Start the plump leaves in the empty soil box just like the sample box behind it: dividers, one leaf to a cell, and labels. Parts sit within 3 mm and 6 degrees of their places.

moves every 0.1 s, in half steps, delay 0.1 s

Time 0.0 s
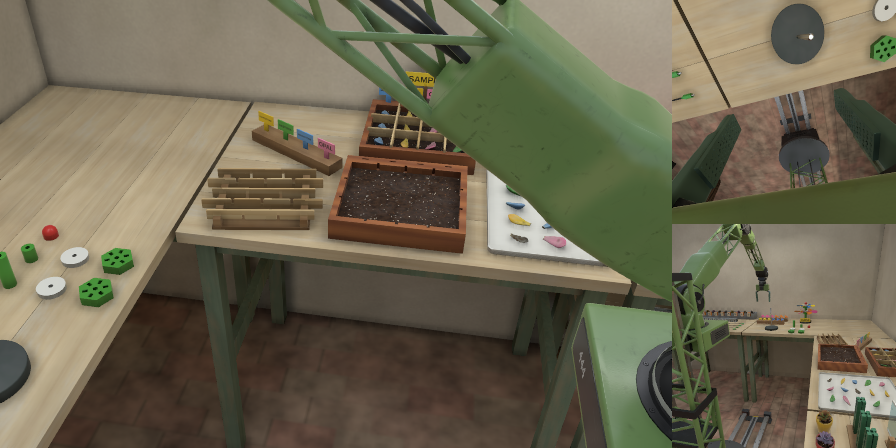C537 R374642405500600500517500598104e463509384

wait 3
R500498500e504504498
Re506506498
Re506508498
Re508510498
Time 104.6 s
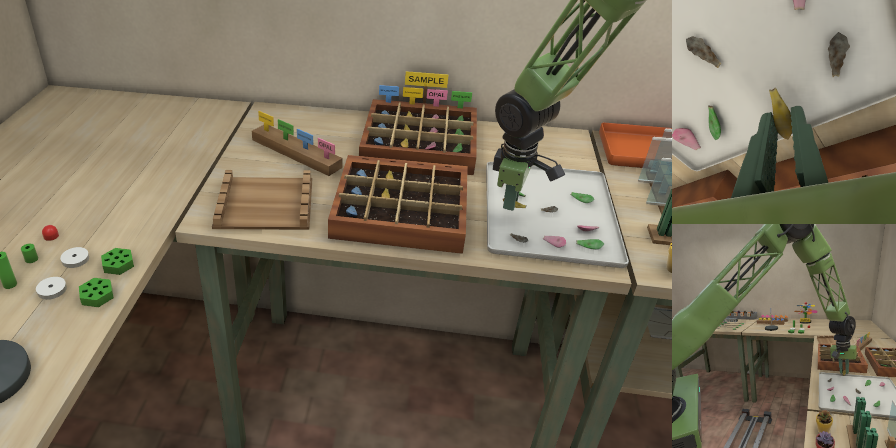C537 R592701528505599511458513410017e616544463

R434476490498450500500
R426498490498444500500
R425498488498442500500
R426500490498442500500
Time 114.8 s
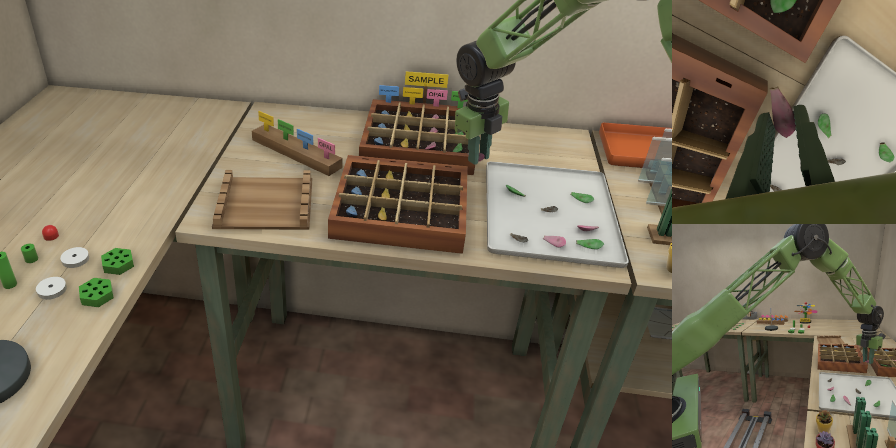C537 R579696560509600505586490551022e612559476

R417502475500552502500
R417502475498554504500
R419500476498554504500
R421500478500550502500
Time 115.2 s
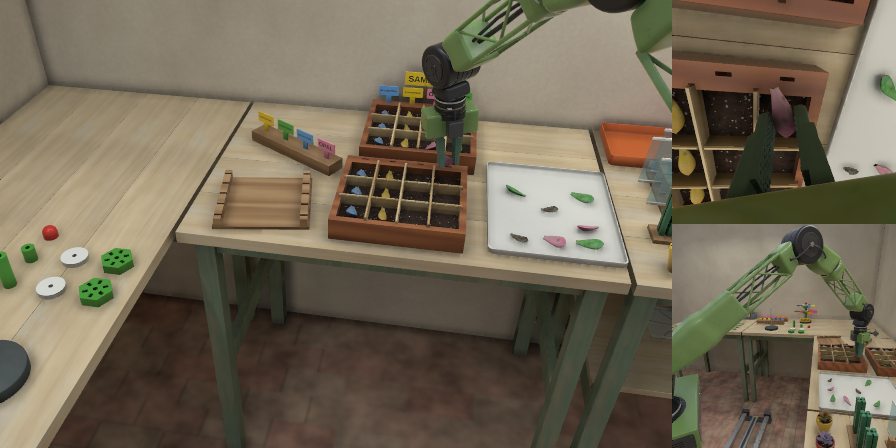C537 R561695554508600501599492513022e602562473

R431500480500542502500
R449500485500532502500
R472500492500520502500
R488500497
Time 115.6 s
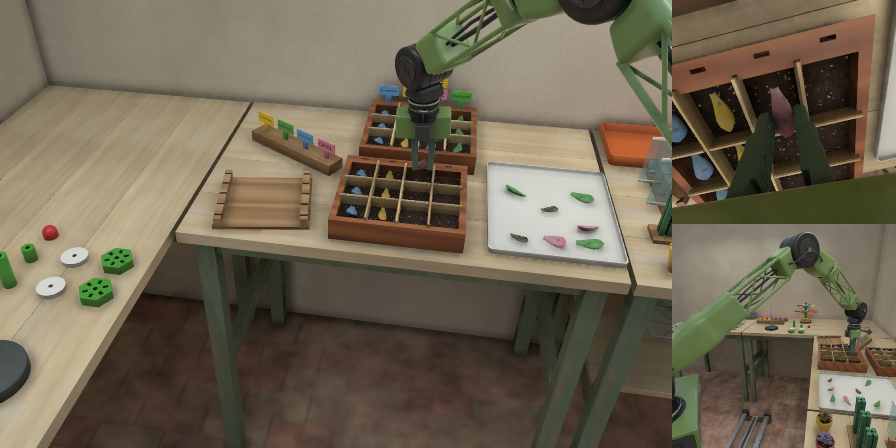C537 R548695550507600499599493485022e594565471

hold
hold
R498514500500502500500
R496528500
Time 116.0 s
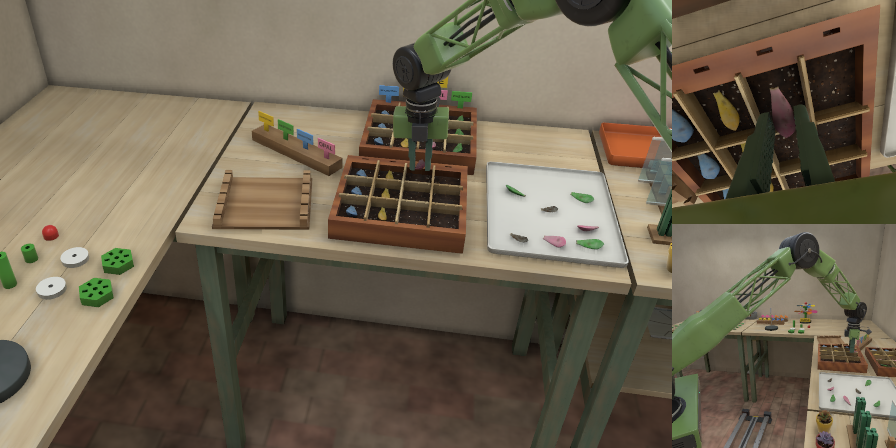C537 R547696550506600498598493483022e593566471

R496538500
R500534500
R500526500
R500518500
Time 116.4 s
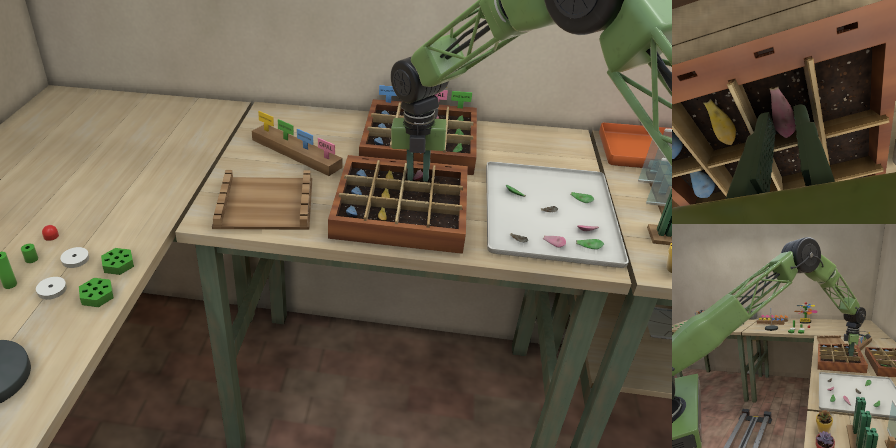C537 R547703550507600498598493482022e592569473

R500512500
R500508500
hold
hold
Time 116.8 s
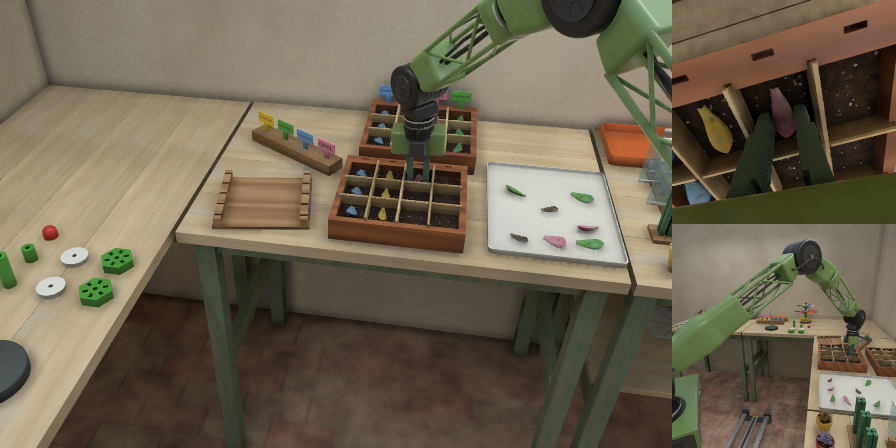C537 R547705550507600498598493482022e591571474

R500500500502500500505
hold
R500500500500500500500
hold
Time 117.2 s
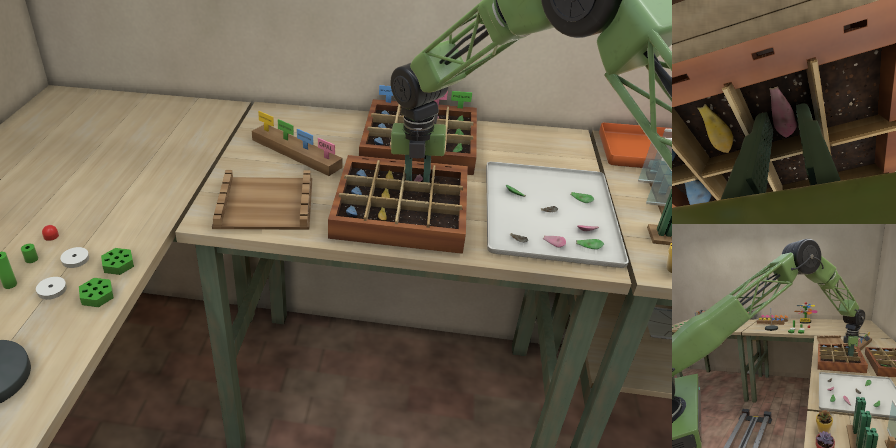C537 R547705550506600499598494482027e591571474

R500500500
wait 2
R500478500
R506456498500502500500
R535448486500514500500
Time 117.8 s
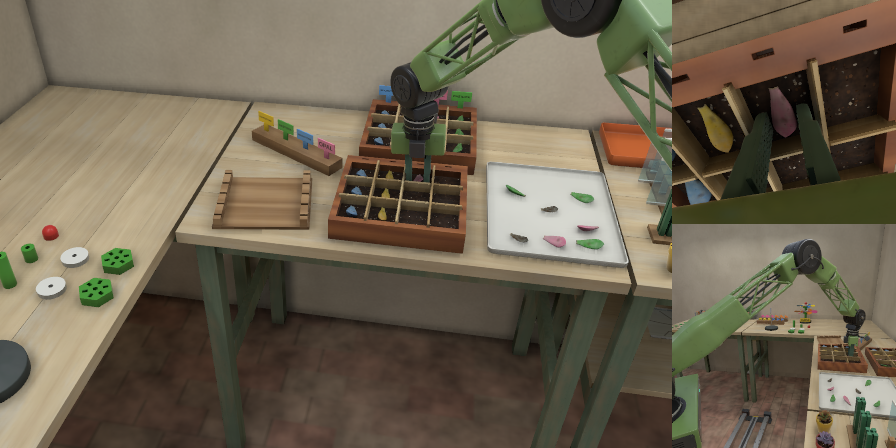C537 R547704550507600499598493482027e591570474

R570458474500528498500
R600474463498538498500
R612490458498544498500
R619500454498546498500
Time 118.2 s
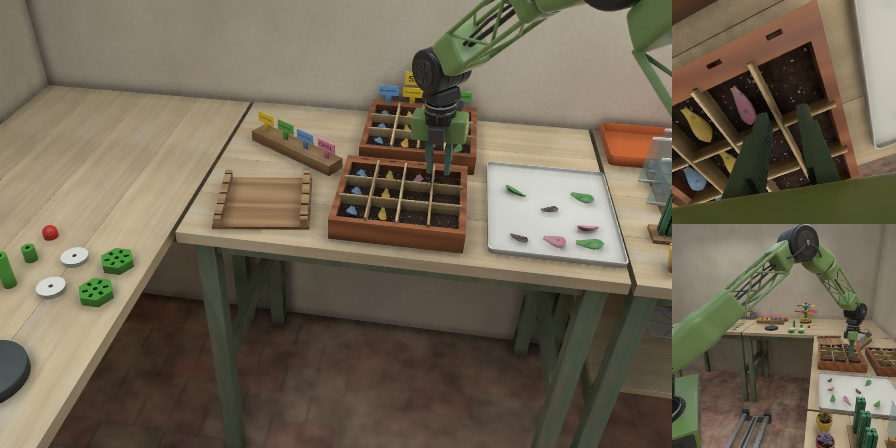C537 R560695545507600498593493465027e600559469

R619500452498546498500
R619498454498546498500
R619500454498546496500
R619500454496546496500
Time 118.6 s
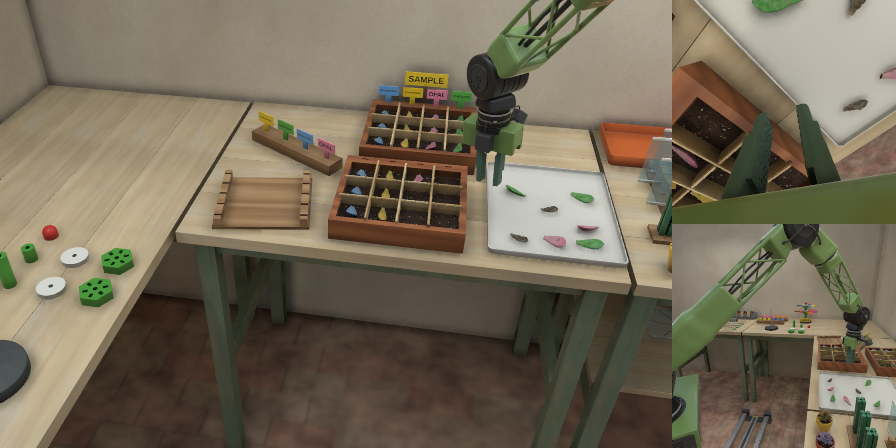C537 R585695536506600494576492436027e615548467

R619498454496546498500
R619500454496546498500
R617500454498546498500
R608516458498544498500
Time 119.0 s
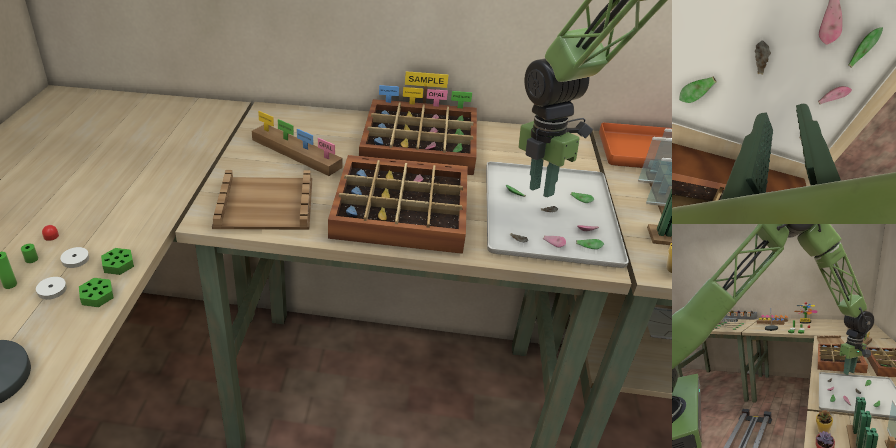C537 R611695526505599490549489414027e630541465

R596530463496538498500
R561544477496524500500
R525546489
R504530496500502498500
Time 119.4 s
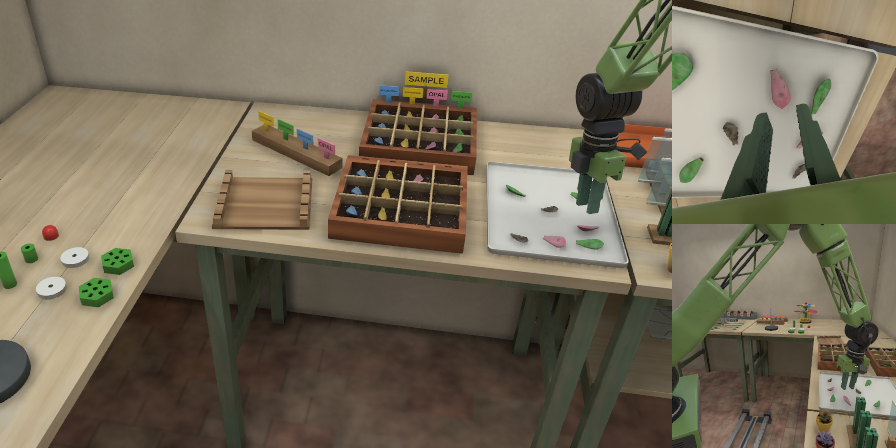C537 R630701518503599487525487404027e642539467

R500510500
hold
hold
R500518500
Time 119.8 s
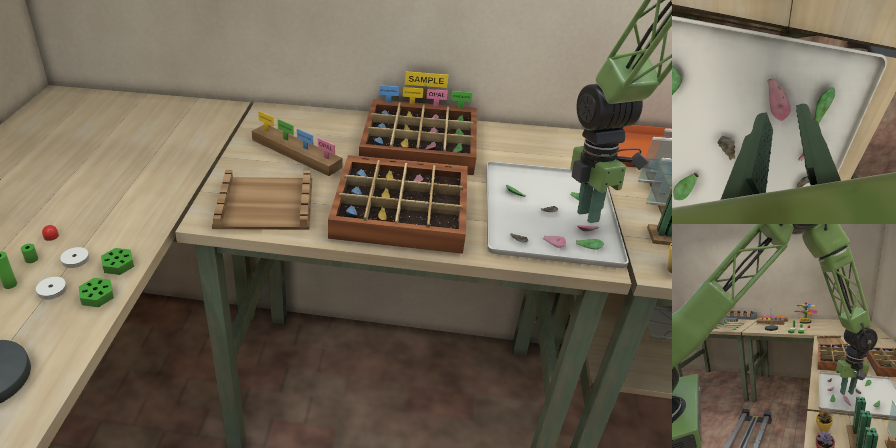C537 R631704518503599487524487404027e642542469

R502534502500502500500
R502540502
R500530500
R498518500
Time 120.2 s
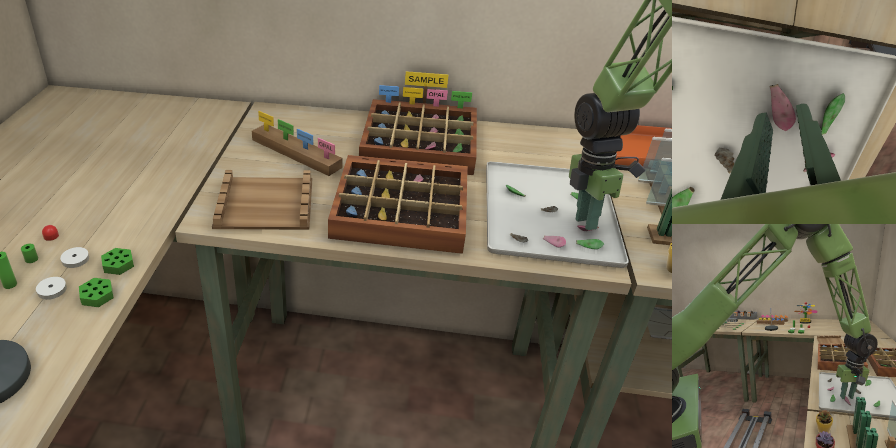C537 R631710518503599487523487403027e641545473

R500510502
R500502500
R500504500500500500497
hold
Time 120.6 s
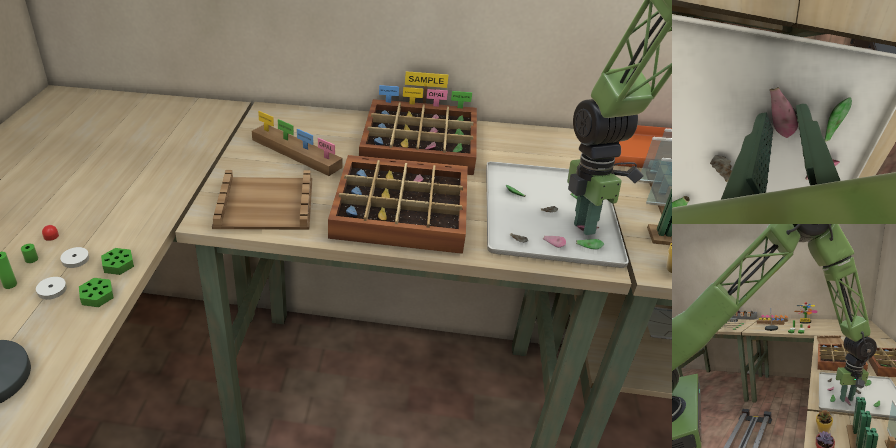C537 R631712518503599488523487403026e641547475

hold
hold
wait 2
R500502498500500500497
hold
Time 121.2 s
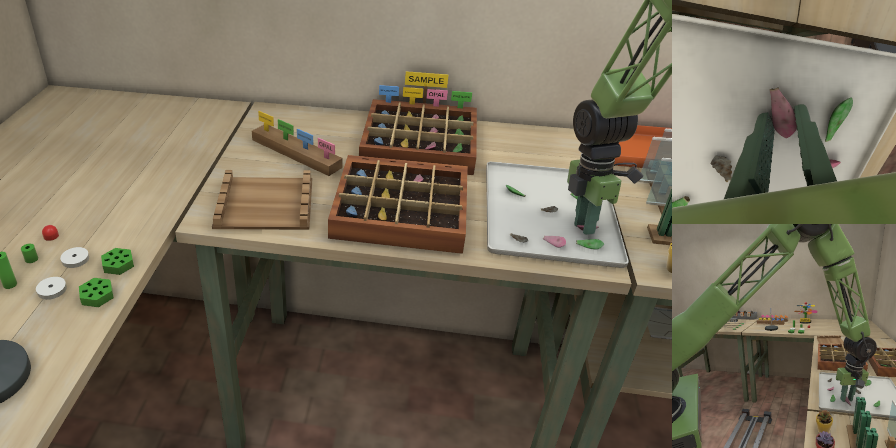C537 R631713518503599488523487403024e641547475

hold
R500500500498500500496
R500490500498500500509
R500468500
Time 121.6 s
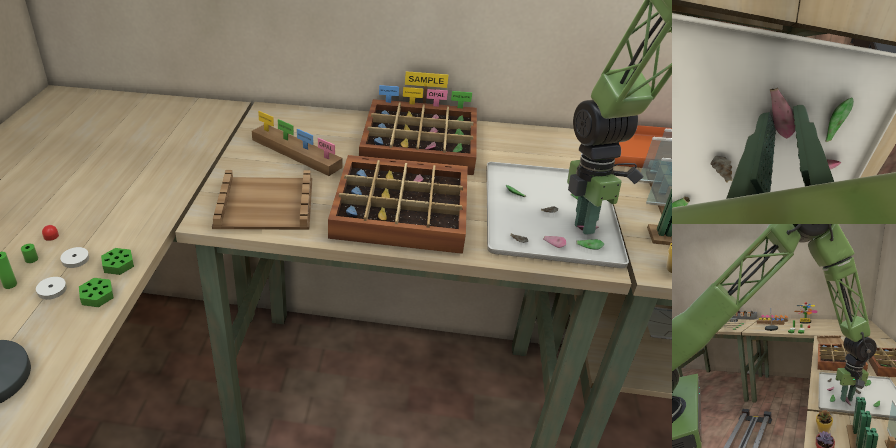C537 R631713518503599487523487404021e641547475

R492440502502498500500
R476418503502490500500
R443424509500478500500
R409454515500466500500
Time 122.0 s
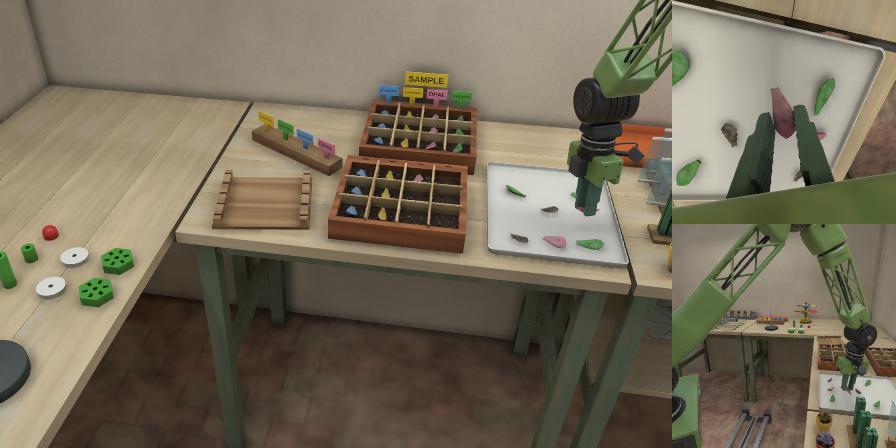C537 R627699519503599488528488405022e641540467

R385488520502458500500
R379500519502454502500
R379500521502452502500
R379500521502452502500
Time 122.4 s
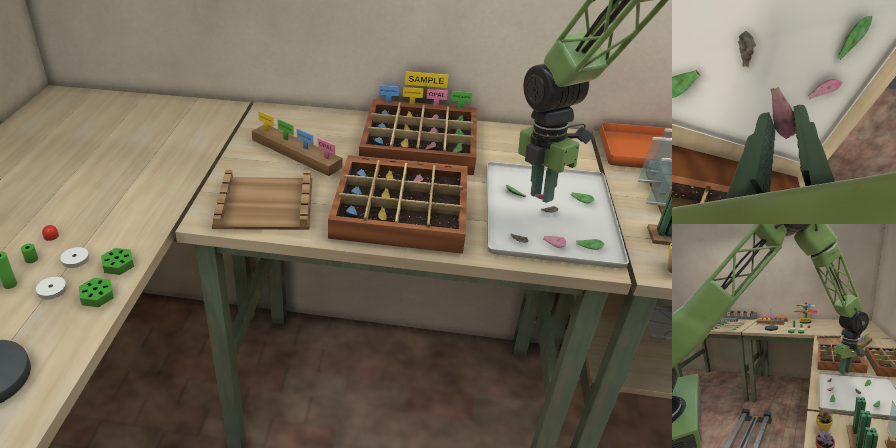C537 R603695523506599491556489418022e627540463

R377500519502454502500
R379502519502454504500
R377502521502454504500
R377500521502454504500
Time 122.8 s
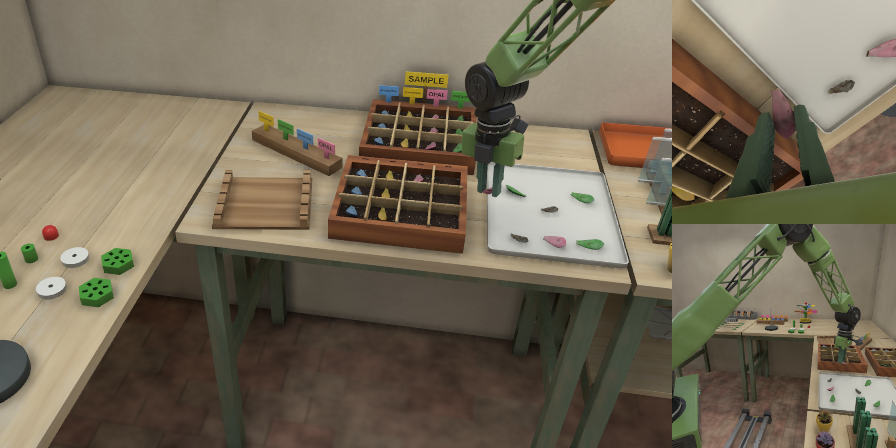C537 R577695527507600494581491442022e611546462

R379500519502454502500
R385500518502456502500
R399502516502462504500
R425502512502472504500
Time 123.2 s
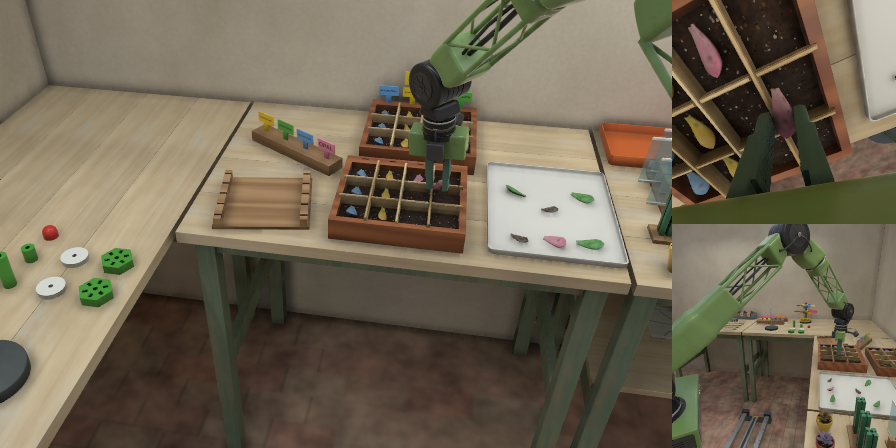C537 R551695531507600498596492472022e596553462

R456500508502484502500
R482500503
hold
hold
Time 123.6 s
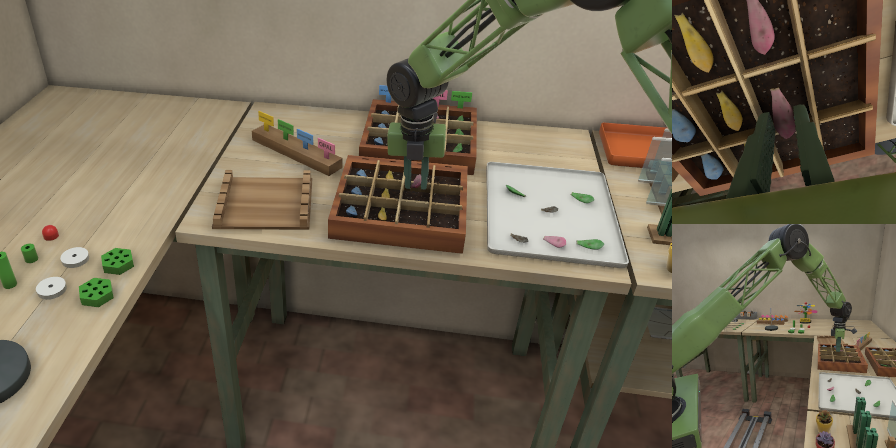C537 R543695532507600499598493482022e590557461

hold
R504514500500496500500
R504528500500492500500
R502536500
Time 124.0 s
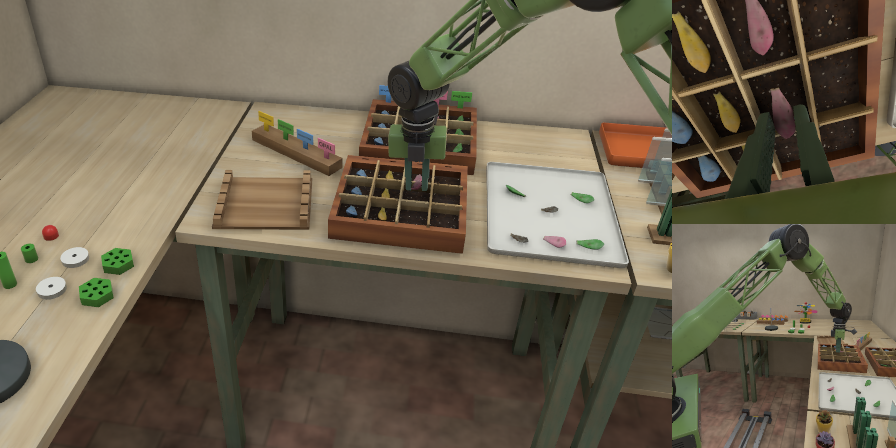C537 R544697532506600499598493484022e590558462

R502532500
R502526500
R500520500
R500512500
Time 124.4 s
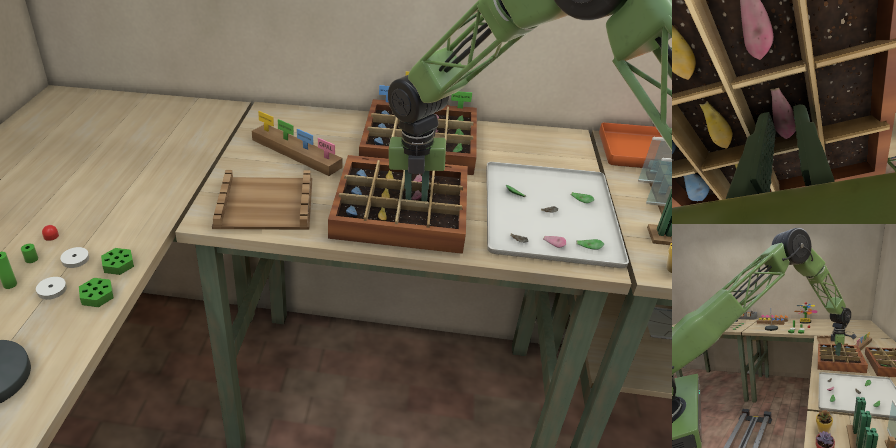C537 R544704532506600499599494485022e589561464

R500506500
hold
hold
R500500500500498500506
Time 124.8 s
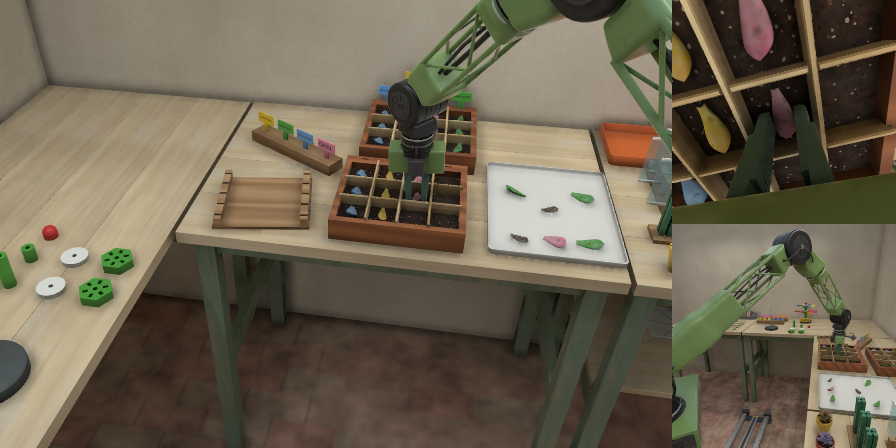C537 R544705532506600499599494485022e588562465

hold
hold
hold
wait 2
R500480500
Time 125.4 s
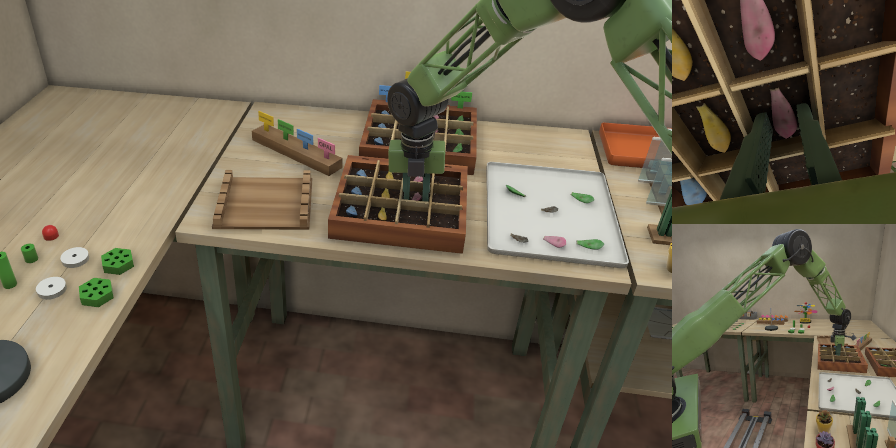C537 R544705532506600499599494486028e588562465

R506458498500498500500
R535448486500488500500
R567456476498474498500
R596474465498462498500
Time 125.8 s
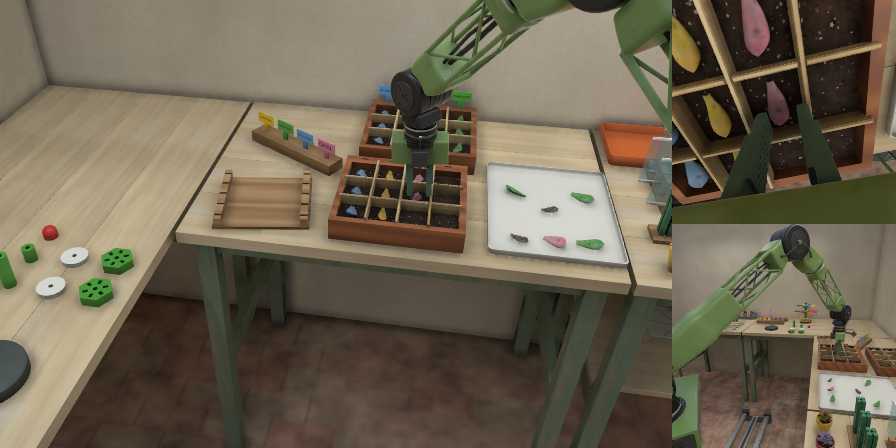C537 R547698531507600500599493490028e592557462

R610492460500456498500
R617500456500452496500
R617498456500452496500
R616500458500454496500
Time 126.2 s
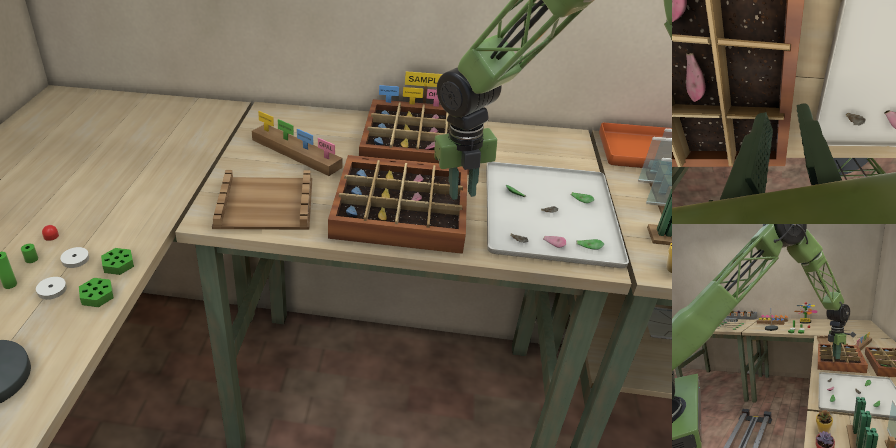C537 R569695523508600502597492521028e604545457

R618498458500454496500
R618500458500452496500
R615502456502452496500
R606516460502456496500
